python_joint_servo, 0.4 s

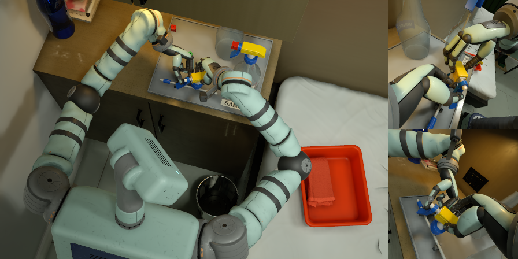R joints 81 47 -27 109 94 -96 67, 601 -55 880, -2 29 -96, 86 50 13, 18, tips 12 27 103, 19 58 105, 4 58 103. L joints 90 25 -23 62 138 -124 72, 587 -8 863, -80 -32 -51, -55 72 42, 2, tips 14 -28 104, 13 -49 105, 6 -37 53. Torso joints 70. Base. Camera 0 -189 2150, 33 8 -94, 26 -97 0
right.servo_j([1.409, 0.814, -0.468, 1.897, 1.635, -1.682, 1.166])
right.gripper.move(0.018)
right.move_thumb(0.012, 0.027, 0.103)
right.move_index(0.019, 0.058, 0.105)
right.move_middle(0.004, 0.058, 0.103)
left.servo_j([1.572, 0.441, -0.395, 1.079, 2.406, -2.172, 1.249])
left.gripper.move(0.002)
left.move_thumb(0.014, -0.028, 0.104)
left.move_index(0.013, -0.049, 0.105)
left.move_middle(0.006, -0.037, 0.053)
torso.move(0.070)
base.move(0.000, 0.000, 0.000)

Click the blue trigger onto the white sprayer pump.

right.gripper.move(0.003)
right.move_thumb(0.015, 0.055, 0.090)
right.move_index(0.018, 0.042, 0.100)
right.move_middle(0.004, 0.043, 0.097)
left.servo_j([1.655, 0.439, -0.395, 0.924, 2.441, -2.222, 1.203])
left.gripper.move(0.005)
left.move_thumb(0.013, -0.026, 0.104)
left.move_index(0.013, -0.052, 0.105)
left.move_middle(0.006, -0.037, 0.056)
